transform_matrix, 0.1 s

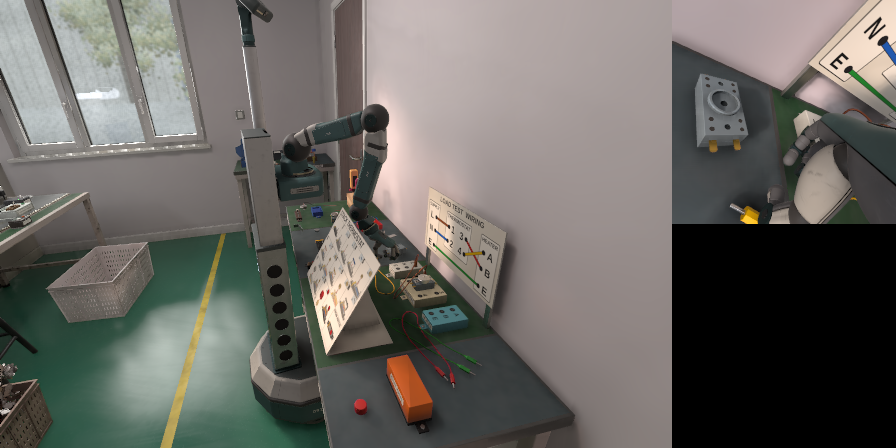R 346 -238 815, -1 1 -100, 74 -67 -1, 16, tips 17 24 107, 18 67 108, 7 44 74. Base. Camera -170 -1275 1491, 26 88 -40, 95 -30 -4
matrix: 0.670 0.742 -0.006 0.346 0.742 -0.670 0.006 -0.238 0.000 -0.008 -1.000 0.815; gripper: 0.016; thumb: 0.017 0.024 0.107; index: 0.018 0.067 0.108; middle: 0.007 0.044 0.074
base: 0.000 0.000 0.000

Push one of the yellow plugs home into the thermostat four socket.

matrix: 0.663 0.748 -0.010 0.345 0.748 -0.663 -0.002 -0.239 -0.008 -0.006 -1.000 0.827; gripper: 0.014; thumb: 0.017 0.026 0.106; index: 0.018 0.064 0.107; middle: 0.007 0.044 0.073
